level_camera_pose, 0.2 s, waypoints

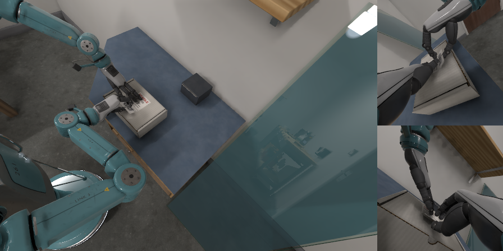R -165 641 400, 47 77 43, 62 -64 46, 14, tips 14 31 124, 20 59 125, 5 60 124. L -214 677 493, -1 100 1, -88 -1 47, 30, tips 55 -104 74, 26 -144 96, 3 -155 100. Base. Camera 735, 14 88 45, 99 -16 0
R459660350547577543562436546014t500500500i500500500m500500500 L446669373499600501412499547030t500500500i500500500m500500500 B500500500

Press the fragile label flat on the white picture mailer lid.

R458660349547577543562436546023t501493500i500503500m500502501 L446670373497600502412497548028m503506507
